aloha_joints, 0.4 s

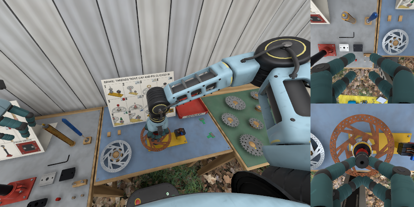R joints 109 30 -116 123 -84 68 -4, 351 -72 930, 0 0 -100, 2 -100 0, 15, tips 18 -16 130, 19 15 131, -19 5 126, -19 -5 126. L joints 148 82 -127 119 -73 105 -53, 369 352 1099, 0 0 -100, 0 -100 0, 24, tips 19 20 131, 19 -20 131, -19 -20 131, -19 20 131. Torso joints 705. Base. Camera 129 -16 1402, 64 -14 -76, -21 -98 0
[2.589, 1.432, -2.220, 2.080, -1.283, 1.825, -0.929, 0.21, 0.019, 0.020, 0.131, 0.019, -0.020, 0.131, -0.019, -0.020, 0.131, -0.019, 0.020, 0.131, 1.905, 0.531, -2.028, 2.148, -1.474, 1.185, -0.061, 0.13, 0.018, -0.016, 0.130, 0.019, 0.015, 0.131, -0.019, 0.005, 0.126, -0.019, -0.005, 0.126, 0.705, 0.000, 0.000, 0.000]

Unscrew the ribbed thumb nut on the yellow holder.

[2.590, 1.431, -2.219, 2.078, -1.281, 1.827, -0.930, 0.21, 0.019, 0.020, 0.131, 0.019, -0.020, 0.132, -0.019, -0.020, 0.132, -0.019, 0.020, 0.131, 1.896, 0.591, -2.024, 2.142, -1.483, 1.208, -1.196, 0.00, 0.019, 0.009, 0.119, 0.019, -0.022, 0.108, -0.019, -0.018, 0.111, -0.019, 0.019, 0.110, 0.704, 0.000, 0.000, 0.000]
